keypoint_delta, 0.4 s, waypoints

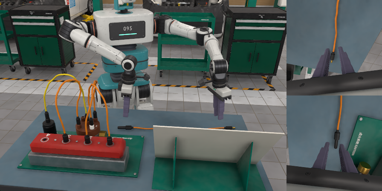R -88 663 1104, -10 100 2, -6 1 -100, 30. L 363 673 1089, 12 99 4, -30 0 95, 26. Base. Camera 759, 0 46 89, 100 1 0

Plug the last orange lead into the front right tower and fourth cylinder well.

R550547493439487499441486499 L530539509568488491538488486 B500500500
